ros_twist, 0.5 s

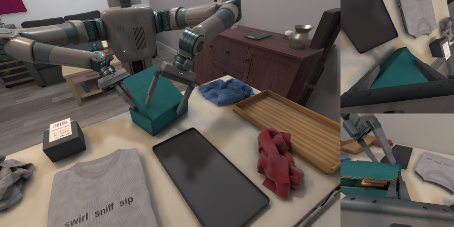R 646 -65 103, 73 44 -52, 49 -87 -4, 7. L 692 48 98, 11 -49 -87, -7 -87 48, 128. Base. Camera 1243 -39 504, -77 15 -62, 25 96 -7

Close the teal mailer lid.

right_twist: {linear: {x: -0.015, y: -0.006, z: 0.009}, angular: {x: -0.05, y: 0.11, z: 0.01}}
right_gripper: {position: 0.062}
left_twist: {linear: {x: 0.000, y: 0.000, z: 0.000}, angular: {x: 0.00, y: 0.00, z: 0.00}}
left_gripper: {position: 0.128}
cmd_vel: {linear: {x: 0.000, y: 0.000}, angular: {z: 0.000}}
